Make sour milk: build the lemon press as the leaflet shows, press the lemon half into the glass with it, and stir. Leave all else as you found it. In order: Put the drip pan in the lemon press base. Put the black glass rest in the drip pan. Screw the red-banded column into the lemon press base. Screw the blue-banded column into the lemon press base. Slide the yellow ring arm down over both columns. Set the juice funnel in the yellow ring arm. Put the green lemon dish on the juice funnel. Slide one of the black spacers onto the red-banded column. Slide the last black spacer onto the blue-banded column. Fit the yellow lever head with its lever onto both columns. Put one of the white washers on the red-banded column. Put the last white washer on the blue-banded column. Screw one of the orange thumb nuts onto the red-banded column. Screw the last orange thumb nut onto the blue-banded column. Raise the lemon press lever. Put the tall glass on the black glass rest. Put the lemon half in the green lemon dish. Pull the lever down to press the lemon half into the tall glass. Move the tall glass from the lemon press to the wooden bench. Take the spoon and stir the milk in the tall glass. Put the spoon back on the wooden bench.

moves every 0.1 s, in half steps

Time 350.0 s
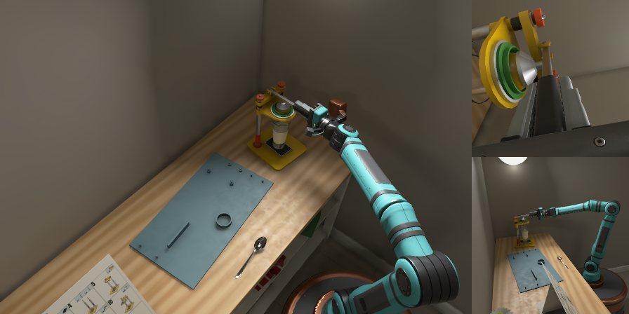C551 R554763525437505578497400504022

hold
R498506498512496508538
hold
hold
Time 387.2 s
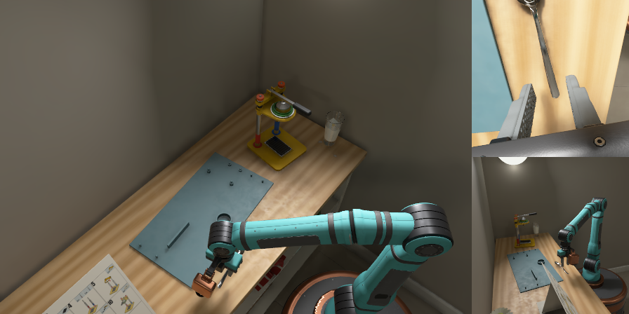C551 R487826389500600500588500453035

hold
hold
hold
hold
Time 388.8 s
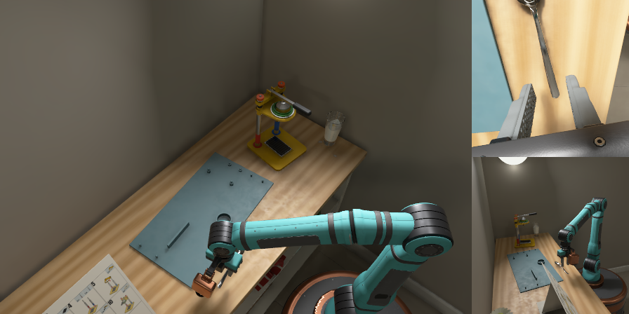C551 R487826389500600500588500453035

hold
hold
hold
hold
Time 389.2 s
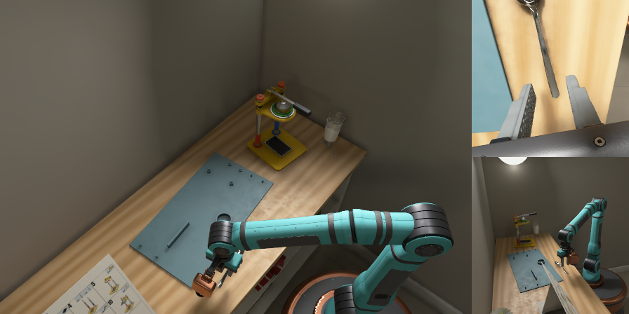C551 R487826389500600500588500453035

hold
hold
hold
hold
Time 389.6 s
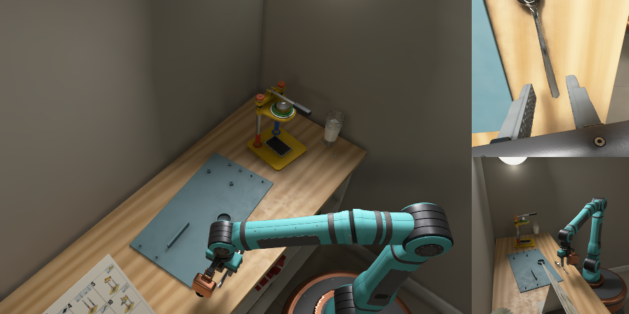C551 R487826389500600500588500453035

hold
hold
hold
hold
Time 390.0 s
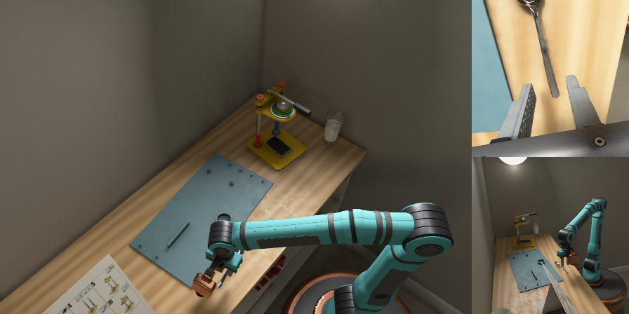C551 R487826389500600500588500453035

hold
hold
hold
hold
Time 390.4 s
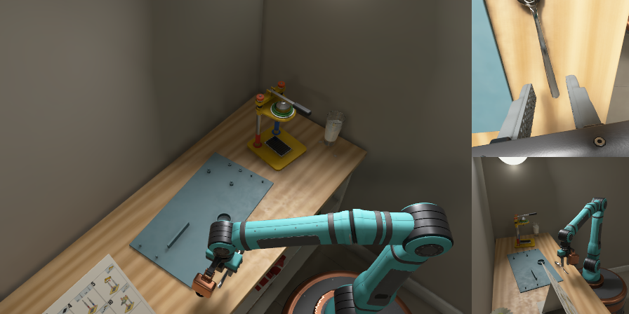C551 R487826389500600500588500453035

hold
hold
hold
hold
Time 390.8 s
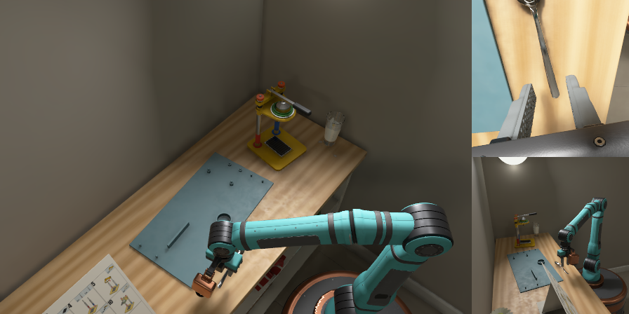C551 R487826389500600500588500453035

hold
hold
hold
hold
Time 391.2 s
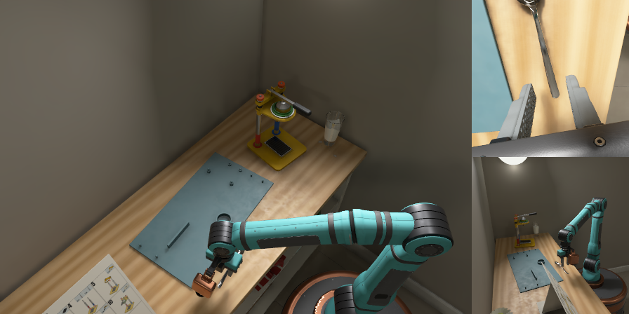C551 R487826389500600500588500453035

hold
hold
hold
hold
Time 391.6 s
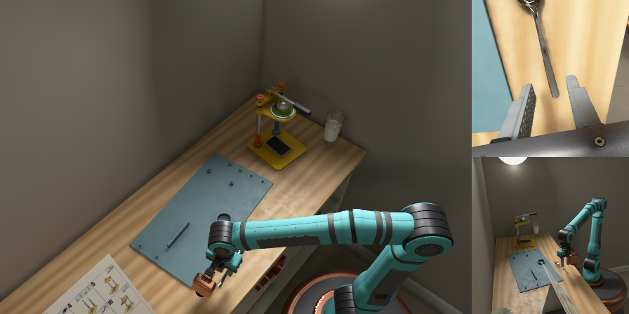C551 R487826389500600500588500453035

hold
hold
hold
hold
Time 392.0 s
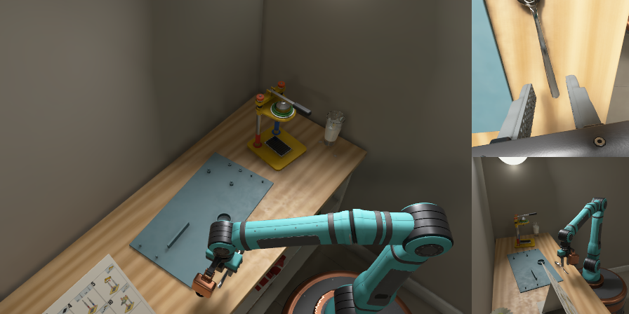C551 R487826389500600500588500453035

hold
hold
hold
hold
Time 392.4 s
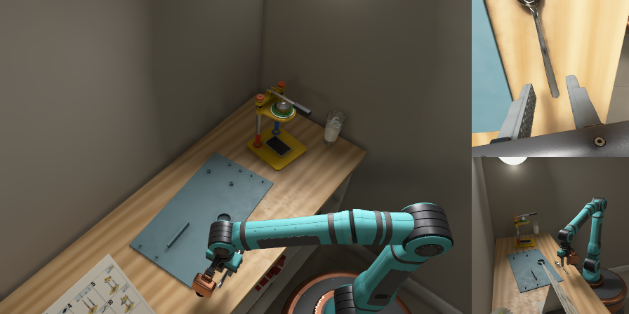C551 R487826389500600500588500453035

hold
hold
hold
hold
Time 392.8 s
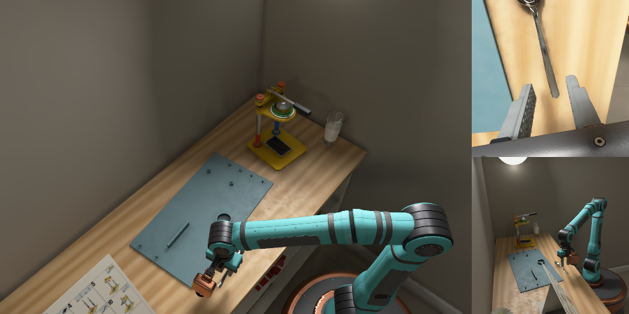C551 R487826389500600500588500453035

hold
R508496509503516504540
R516494520505532507540
R529488540508558513540
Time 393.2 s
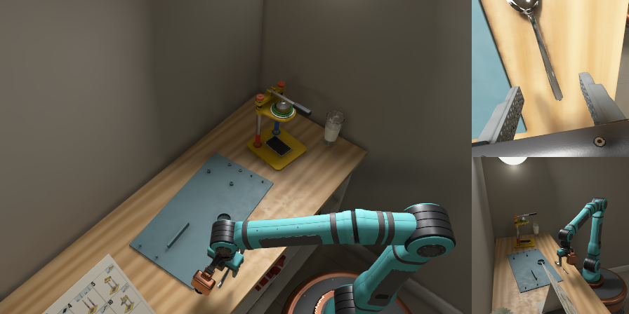C551 R488826391498600502583503444073

R542484558509576519540
R554480576506588523524
R564480586503594528500
R569476596499596531500
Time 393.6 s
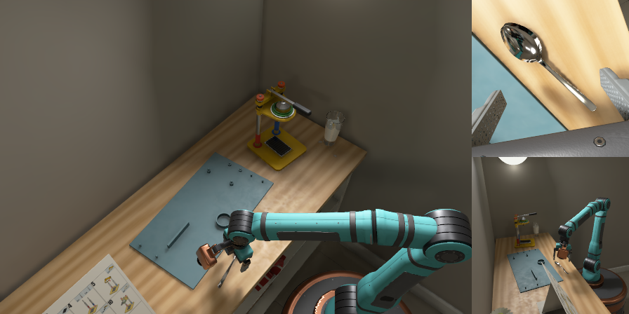C551 R496823403487599508544513411105

R576476598498596533500
R579474602494594534500
R581476606492594536500
R584476607488594537500
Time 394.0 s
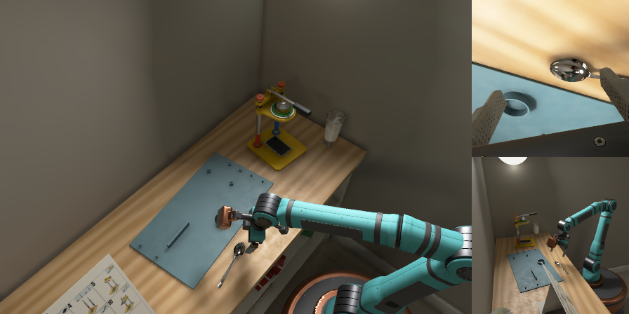C551 R509820421474596514488511401105

R586476607486594537500
R587476605484590537500
R587476605484588537500
R589476602482586538500
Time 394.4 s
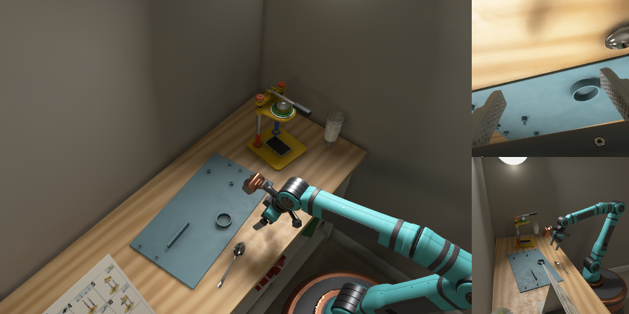C551 R523816438463591521440494420105

R589478602482584538500
R588478600480582538500
R586480599480580538500
R586480597478578538500
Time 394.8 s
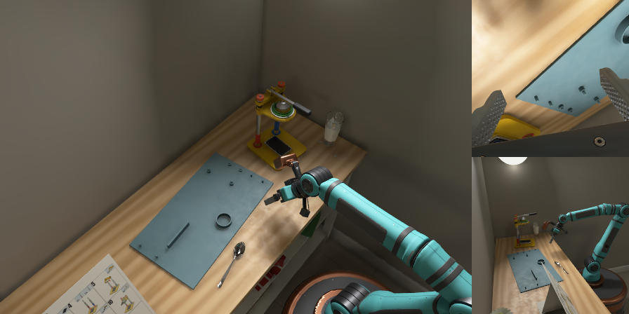C551 R537813455455584529415469458105

R587482594479576540500
R590482596479574540500
R592484598477574543500
R594484599475576545500
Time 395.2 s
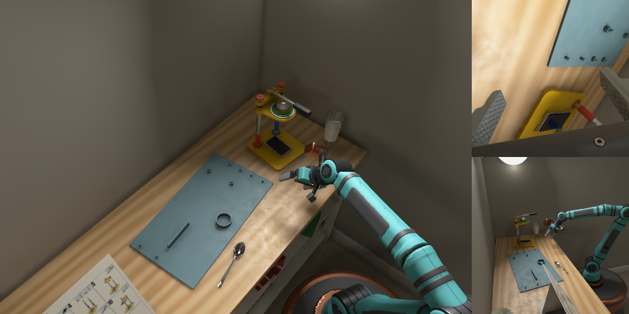C551 R552810471450578538417445502105

R597484603476578549500
R603482604474578551500
R608484605473578555500
R610484607474578559500
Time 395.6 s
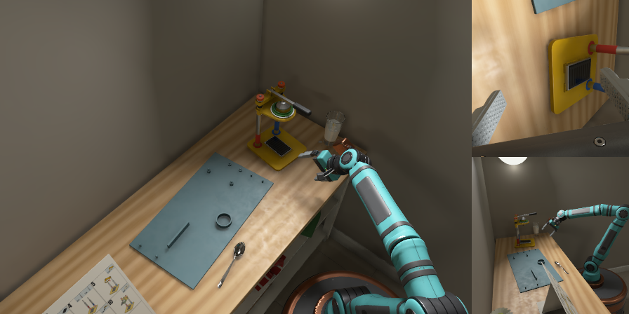C551 R568807488447569549447427544105

R610486605474576563500
R610486605475574565500
R609488603473570570500
R609488601474566572500
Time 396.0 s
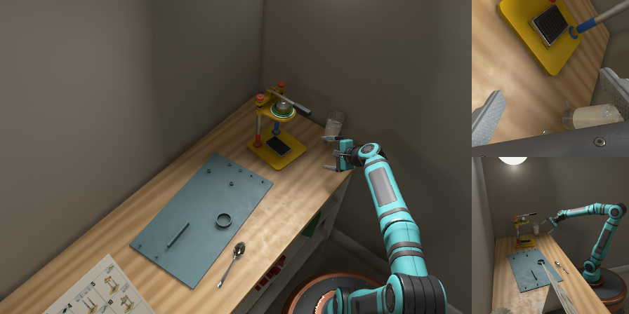C551 R586806505446557562500426568105

R604490596475562575500
R599490590475560577500
R592492584476554581500
R585492579476550583500
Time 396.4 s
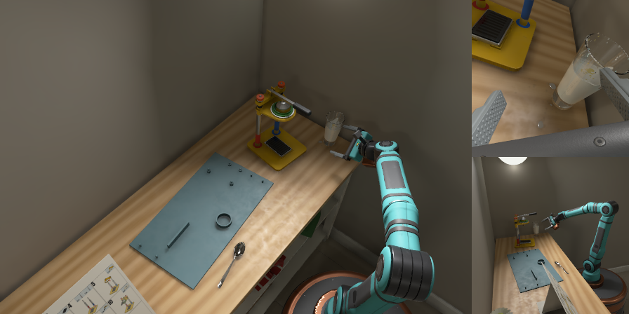C551 R602804520446543572553450569105

R569494569476544585500
R553496560476538581500
R532498545480528570500
R517498529483520554500
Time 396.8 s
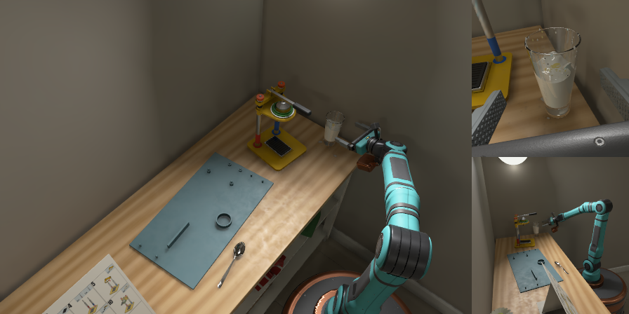C551 R611804531446529579580490559105

R505498515489510532500
hold
hold
hold
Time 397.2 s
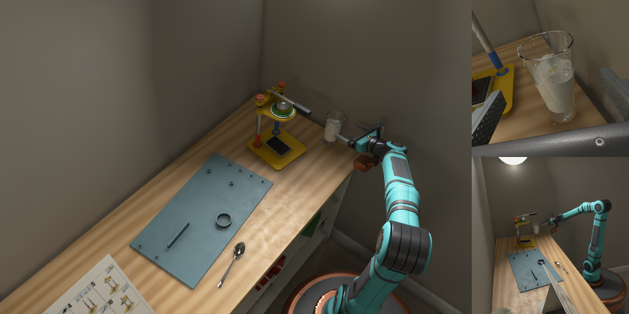C551 R611804532445526580583501557105

R500498498502500500500
hold
hold
hold
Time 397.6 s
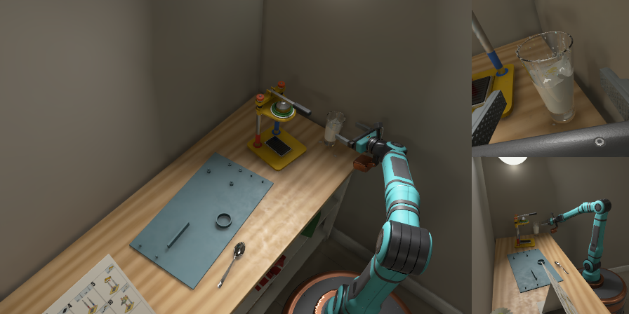C551 R611804532445526580583500556105

hold
hold
hold
hold
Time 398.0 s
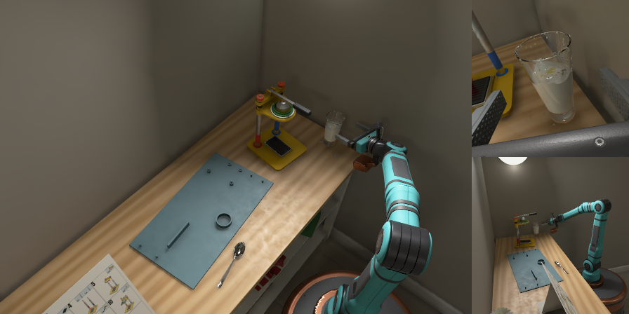C551 R611804532445526580583500556105

hold
hold
hold
hold
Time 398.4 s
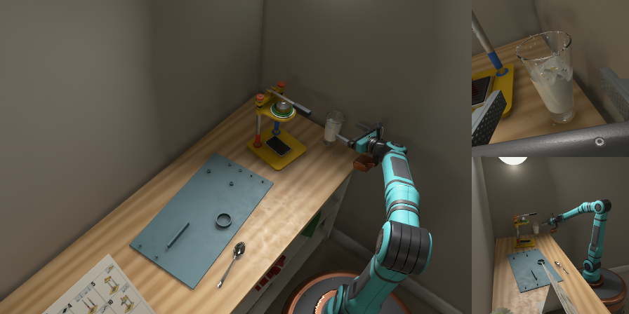C551 R611804532445526580583500556105

hold
hold
hold
hold
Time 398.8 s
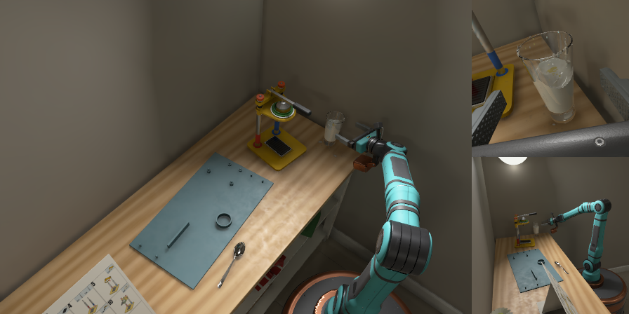C551 R611804532445526580583500556105

hold
hold
hold
hold
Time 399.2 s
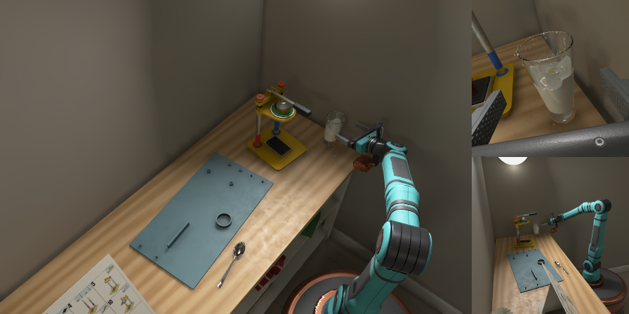C551 R611804532445526580583500556105

hold
hold
hold
hold
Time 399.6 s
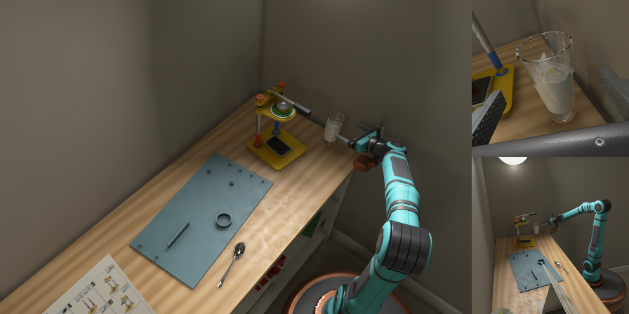C551 R611804532445526580583500556105

hold
hold
hold
hold
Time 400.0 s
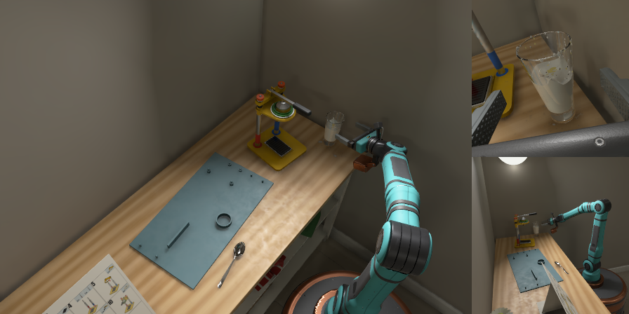C551 R611804532445526580583500556105

hold
hold
hold
R488502514
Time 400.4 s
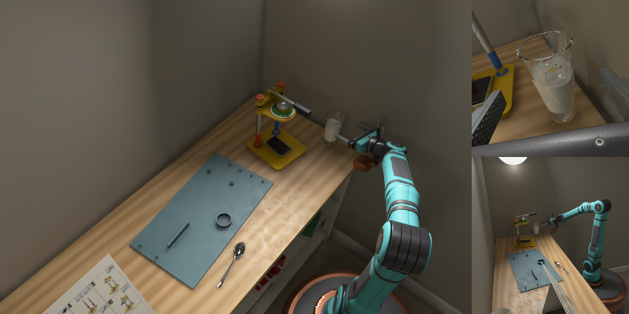C551 R611804532445526580583500556105

R475506533
R462512551
R457512558
R457514558
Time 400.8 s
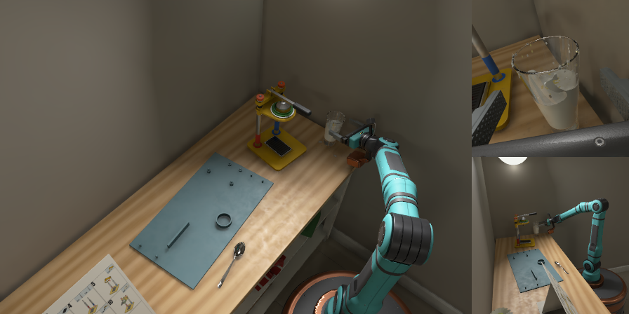C551 R605806541445526580583500556105

R461514555
R467512546
R474510535
hold
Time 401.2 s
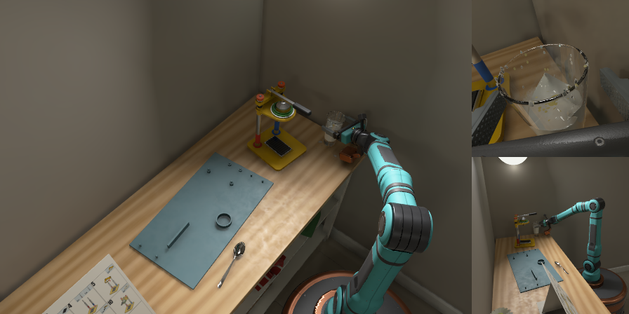C551 R600809549445526580583500556105

R491500508
hold
hold
hold
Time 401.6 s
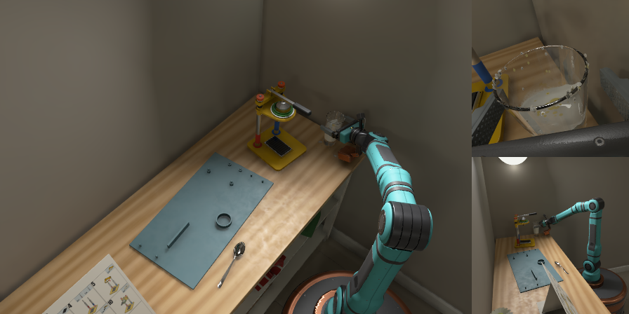C551 R599809549445526580583500556105

R499496496500500500497
hold
R499496496500500500497
hold
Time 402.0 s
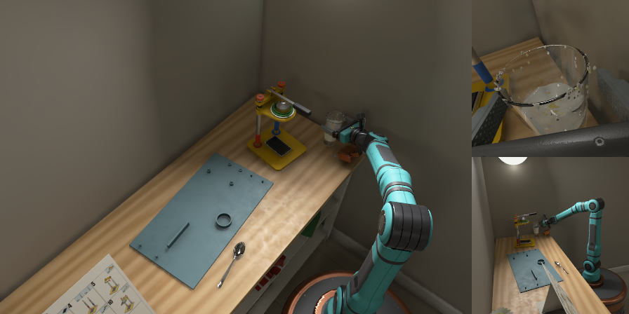C551 R599809549445526580583500556099

R500498498500500500497
hold
R500498498500500500497
hold
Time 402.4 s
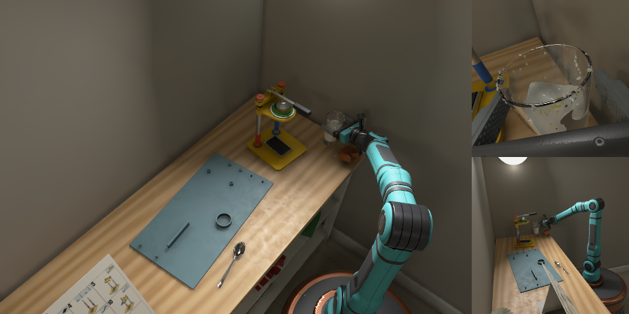C551 R599809549445526580583500556093

R500496498500500500497
hold
R500496498500500500497
hold
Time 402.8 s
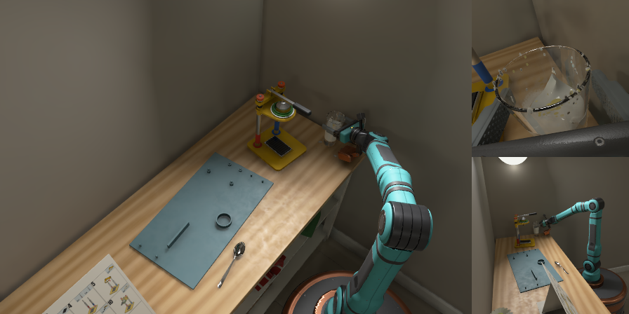C551 R599809549445526580583500556087

R499498496500500500497
hold
R499498496500500500497
hold
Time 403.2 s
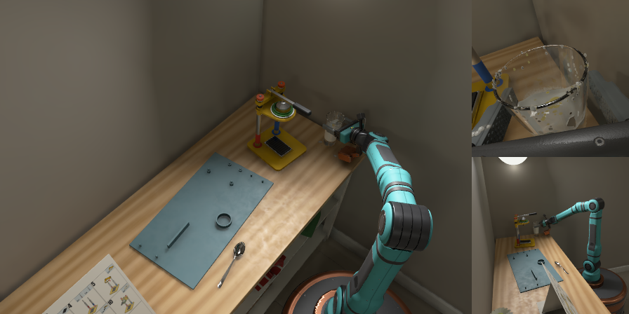C551 R599809549445526580583501556081

R500496498500500500497
hold
R500496498502500500497
hold
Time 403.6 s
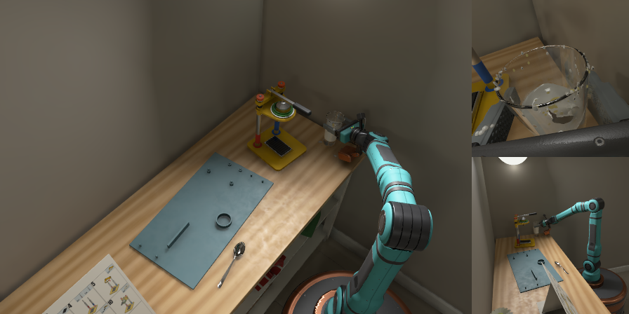C551 R599809549445526580583500556075

R500498498500500500497
hold
R500498498500500500497
hold
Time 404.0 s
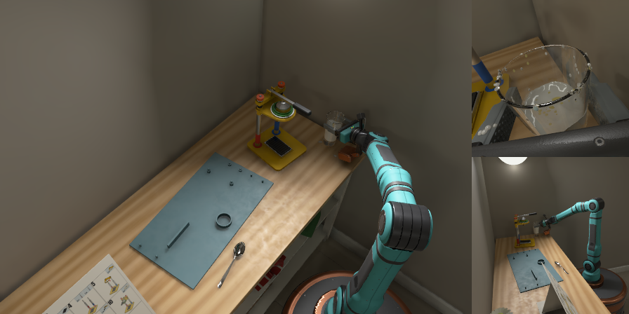C551 R599809549445526580583500557071

hold
hold
hold
R500498498500500500496
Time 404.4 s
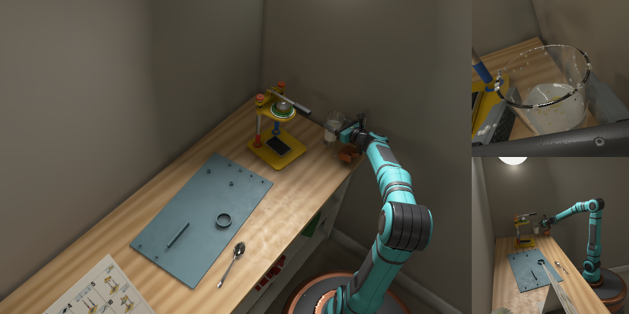C551 R599809549445526580583500557071

R500498498500500500509
hold
hold
hold
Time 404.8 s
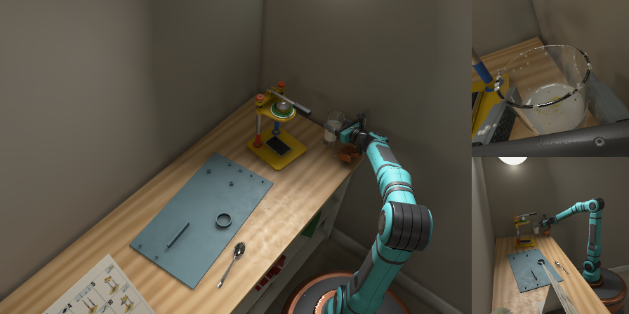C551 R599809549445526580582500557071

hold
hold
hold
hold
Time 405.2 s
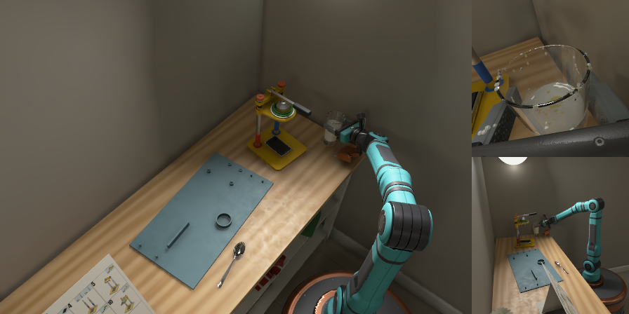C551 R599809549445526580582500557071

hold
hold
hold
hold
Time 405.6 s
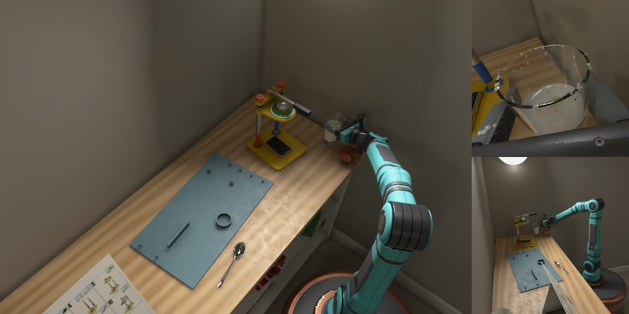C551 R599809549445526580582500557071

hold
hold
hold
hold
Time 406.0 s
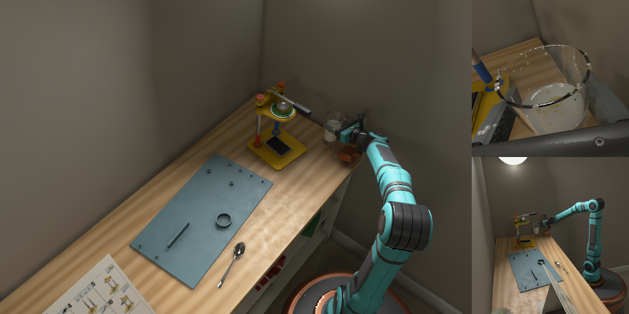C551 R599809549445526580582500557071

hold
hold
hold
hold
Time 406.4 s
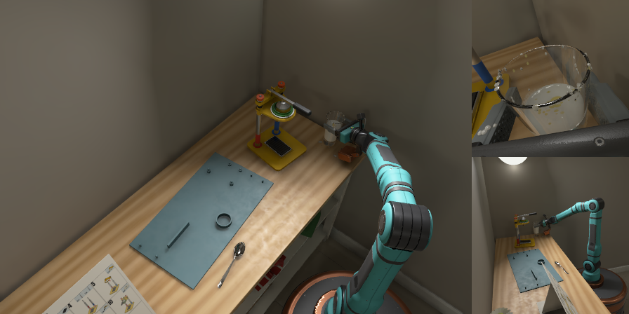C551 R599809549445526580582500557071

hold
hold
hold
hold
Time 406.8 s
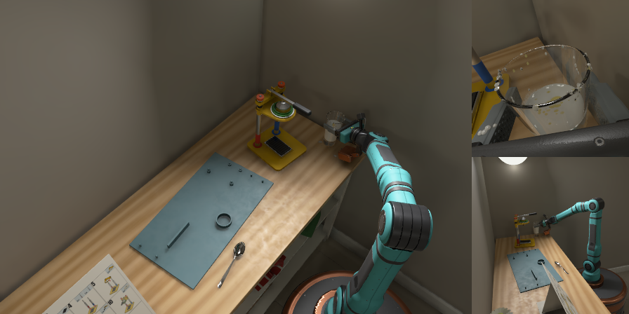C551 R599809549445526580582500557071

hold
hold
hold
hold
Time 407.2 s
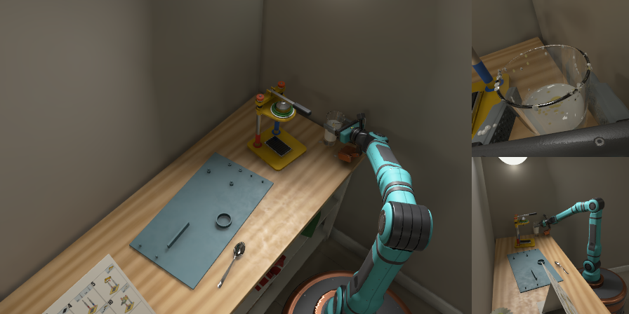C551 R599809549445526580582500557071

hold
hold
hold
hold
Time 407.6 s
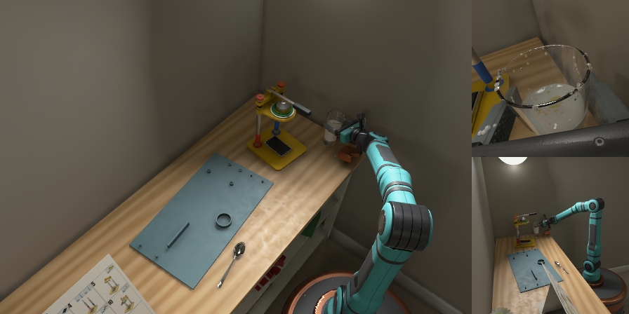C551 R599809549445526580582500557071

hold
R500498498500500500510
R500498498500500500503
R498496498500500500497
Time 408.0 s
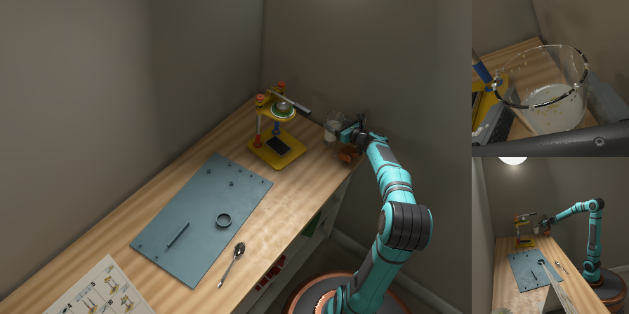C551 R599809549445526580582501557074

hold
hold
R499496496
hold
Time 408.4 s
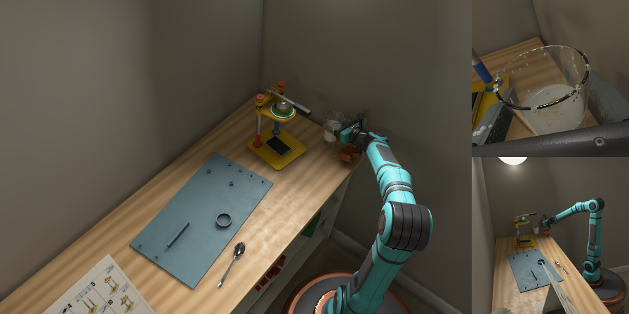C551 R599809549445526580582501557078

hold
hold
hold
hold
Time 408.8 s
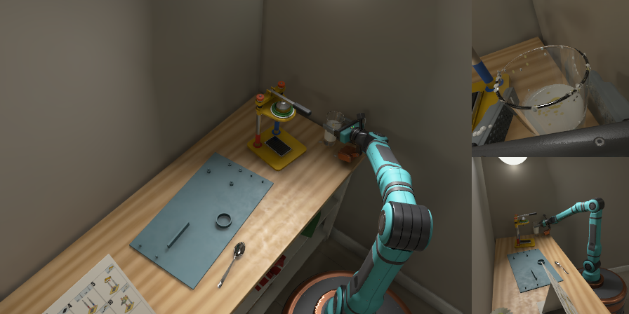C551 R599809549445526580582501557078

R497496496
hold
hold
hold
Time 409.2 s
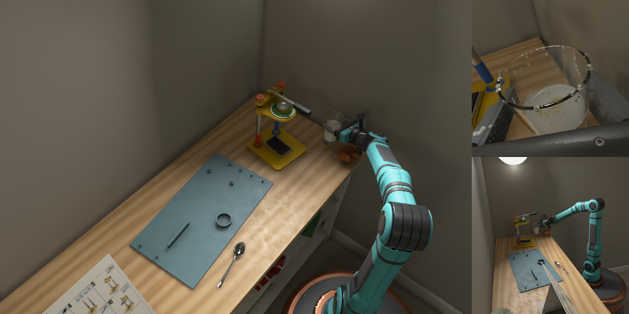C551 R599809549445526580582501557078

hold
R500498498502500500527
hold
hold
